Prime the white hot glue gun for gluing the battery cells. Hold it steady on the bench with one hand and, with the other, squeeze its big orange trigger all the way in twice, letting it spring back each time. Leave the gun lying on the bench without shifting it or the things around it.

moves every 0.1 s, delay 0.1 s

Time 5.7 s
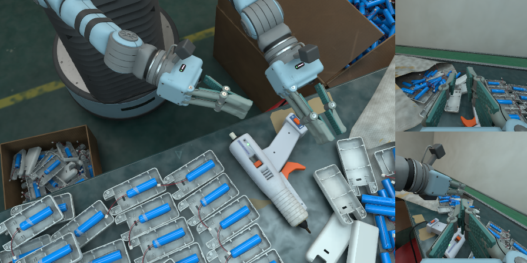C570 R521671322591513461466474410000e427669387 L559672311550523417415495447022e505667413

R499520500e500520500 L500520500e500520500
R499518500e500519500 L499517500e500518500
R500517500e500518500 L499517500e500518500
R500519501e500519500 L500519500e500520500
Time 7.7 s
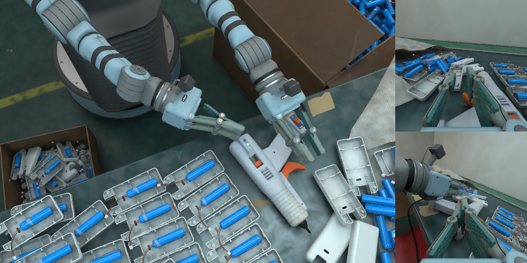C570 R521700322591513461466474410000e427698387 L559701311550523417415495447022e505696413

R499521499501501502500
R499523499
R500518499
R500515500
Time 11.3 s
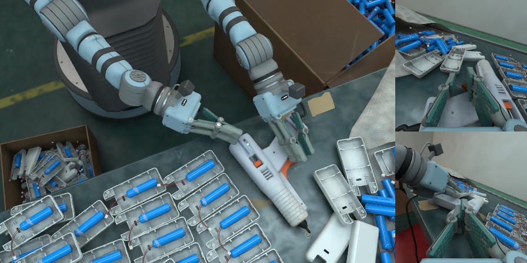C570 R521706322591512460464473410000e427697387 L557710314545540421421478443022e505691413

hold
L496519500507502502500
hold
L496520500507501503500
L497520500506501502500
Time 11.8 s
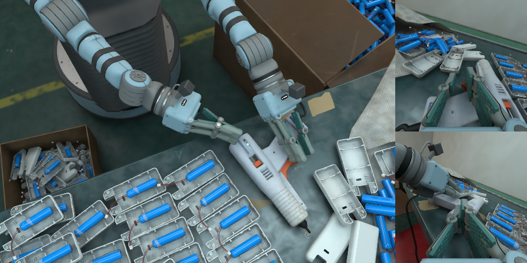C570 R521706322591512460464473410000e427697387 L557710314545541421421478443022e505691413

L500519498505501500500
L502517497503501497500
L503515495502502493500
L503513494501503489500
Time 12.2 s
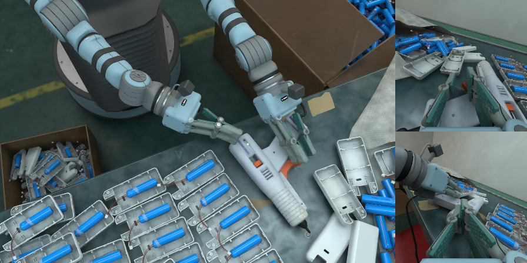C570 R521706322591512460464474410000e427698387 L558710313548535419419482444022e505692413

L503510494501503488500
L502507494501503488500e499504499
L502503494500502491500e499495500
L502500495500501495500
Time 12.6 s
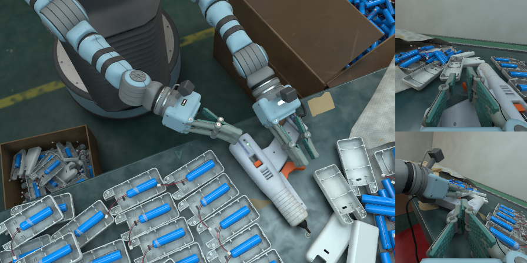C570 R521706322591512460464474410000e427697387 L559709311550523417415494447022e505696413

L502499497500500498500
hold
R501511498
hold
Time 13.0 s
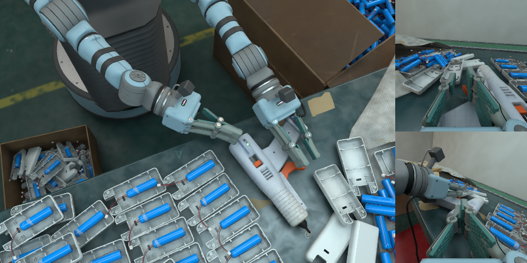C570 R521706322591513461465474410000e427697387 L559708311551522417415496447022e504696413

hold
hold
hold
L502508498e500495499
L502513498501500501500
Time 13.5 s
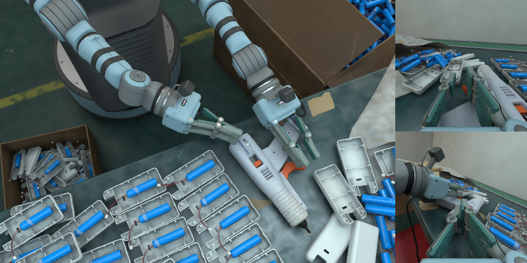C570 R521706322591513461465474410000e427696387 L559709311551522417415496447022e504696413

L501513499502500503500e500500499
L501513500503499506500e501503499
R502511498 L500515501505499510500e501497501
L499517502507499513500e501493500
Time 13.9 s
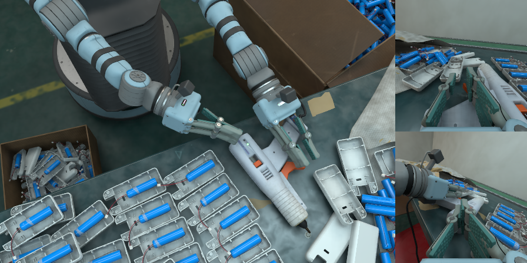C570 R521706322591513460465474410000e427697387 L559709312550526417416490446022e505695413

L497519503508499513500e501496501
L496519503508499512500e500495501
L495520503508499511500e500494500
L494519503509500509500e499495500
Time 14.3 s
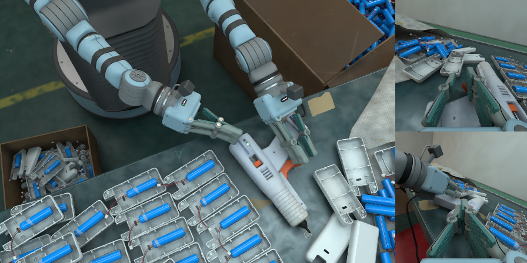C570 R521706322591513460465474410000e427697387 L558710313547537420420480444022e505692413

R502512498 L494519502508501506500e499499500
L495519501507501504500e499503500
L496519500507501503500
hold
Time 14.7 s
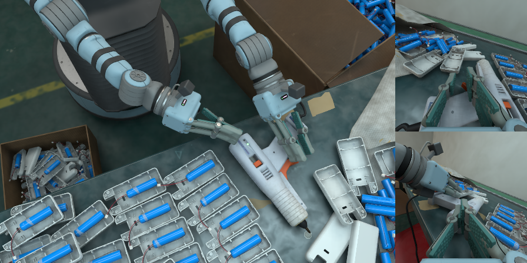C570 R521706322591513460465474410000e427697387 L557710314546541421421478443022e505691413

hold
R502513498 L500520498504502500500
L502518496503502497500
L503516495502502493500
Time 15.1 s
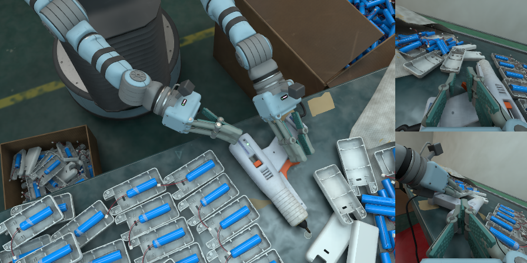C570 R521706322591512460464474410000e427697387 L557710314546539420420479444022e505692413

L503514494502502490500
L503511493501503489500
R502512498e500504500 L502507493501503490500
R501506498e500505499 L502501495502502494500
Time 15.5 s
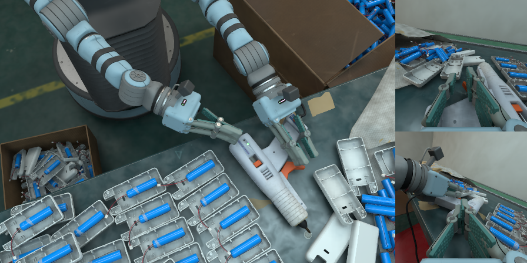C570 R521706322591512460464474410000e427698387 L558709312550527418416491446022e505696413

R501497498e500503500 L502494497
R498487498 L501482500
R494478500 L499475503
R493482501 L498480504
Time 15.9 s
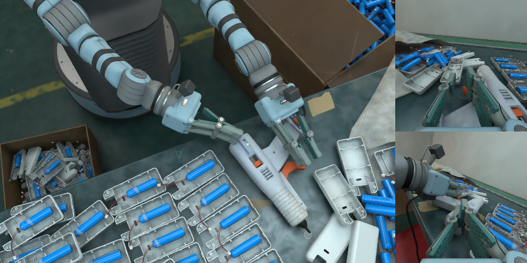C570 R520701321591515461465475410000e426701387 L559703311549528418415494447022e505696413

hold
L500500499
hold
hold
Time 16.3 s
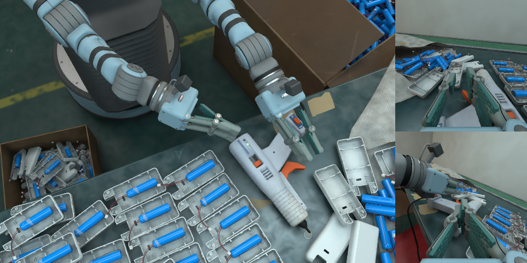C570 R519699321591515461465475410000e426702387 L559701312549528418415494447022e505695413

hold
hold
R500499500 L500500500
L500499500
hold
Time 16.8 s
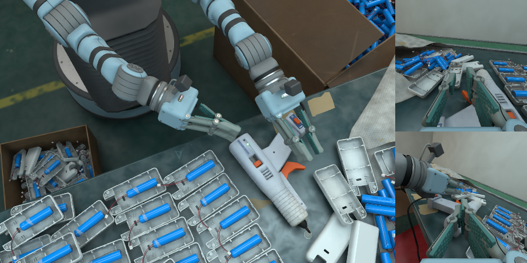C570 R519699321591515461465475410000e426702387 L559701312549528418415494447022e505695413

hold
hold
R489485503500500500540 L496485508500500500540
R477471506500500500540 L491471516500500500540
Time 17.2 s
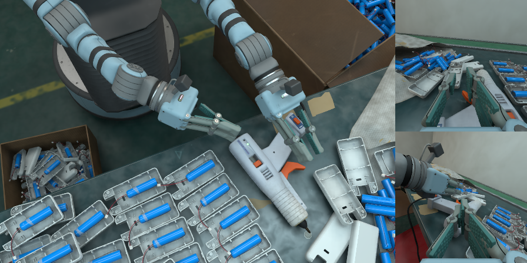C570 R518697322591515461465475410000e426704387 L558699313550528418415494447023e505698413

R471467509500500500540 L486467523499500500540
R472470512500500500540 L484470525499500499540
R475477513500500500540 L484478525500500500540
R479484511500499500540 L487485522501499500540
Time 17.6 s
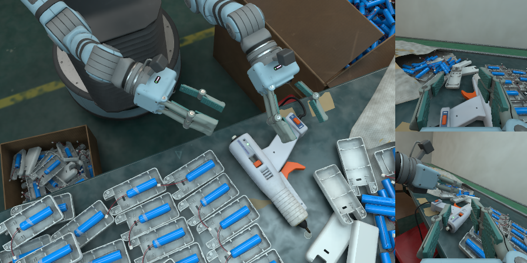C570 R505685326590516460465475410062e425711388 L552686323549527417415494447092e504708414

R488492507500499500540 L493492512500499500528
R496497502500500499540 L497498504500500500500
R500500500500500499528
hold
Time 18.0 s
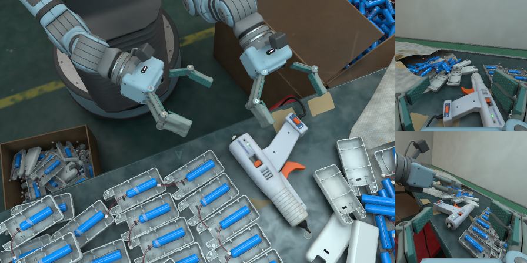C570 R502683328591515461465475410120e424713388 L550685326550527418415494447120e503710414

hold
hold
hold
hold
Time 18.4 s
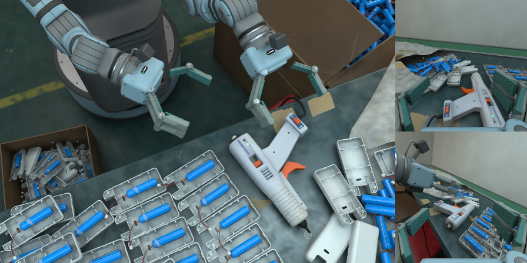C570 R502683328591515461465475410120e424713388 L550685326550527418416494447120e503709414

hold
hold
hold
hold
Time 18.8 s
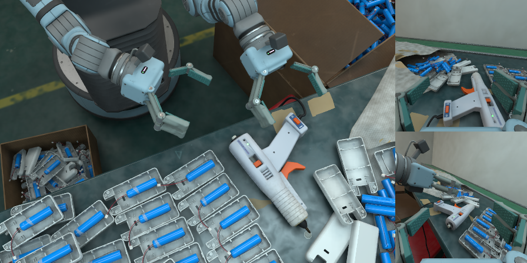C570 R502683328591515461465475410120e424713388 L550685326550527418416494447120e503709414

done
